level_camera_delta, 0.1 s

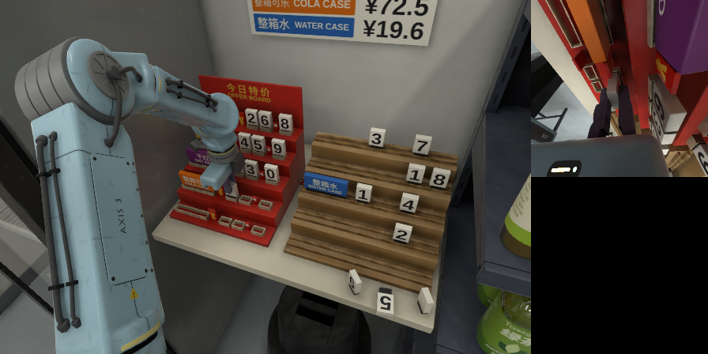R -146 583 602, 1 100 -1, 40 0 91, 11. Base. Camera 678, -7 69 72, 99 11 0

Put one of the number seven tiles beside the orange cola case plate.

R500504500500500500496 B500500500
